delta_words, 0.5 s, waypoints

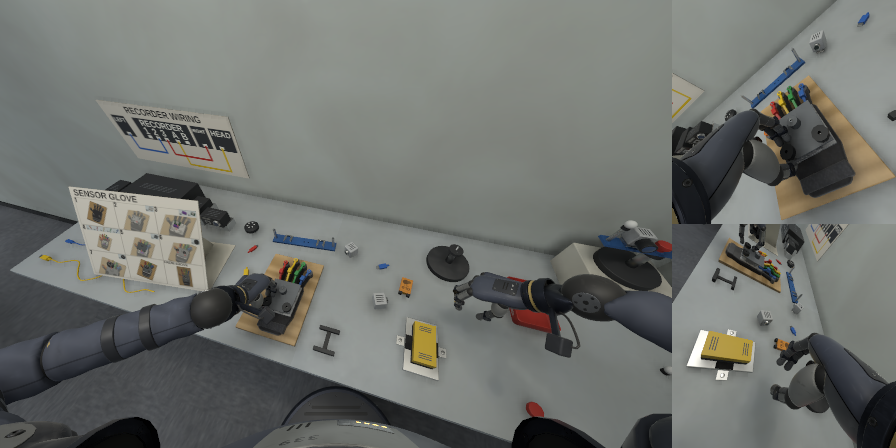R 329 546 211, 0 100 0, -77 1 64, 30, tips 15 24 125, 24 70 125, 7 70 125, -10 40 66, -21 39 60. L -199 623 267, 1 100 0, -24 0 -97, 31, tips 15 -24 124, 24 -70 125, 6 -70 125, -10 -40 66, -21 -39 60. Base. Head 0 48. Camera 689, 0 74 67, 100 0 0

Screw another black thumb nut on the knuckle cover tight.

R right 0 open 1t500500500i500499500m500500500r500500500l500501499 L up 1 ccw 27 close 1t500500500i500500500m500500500r500500500l500500500 B500500500
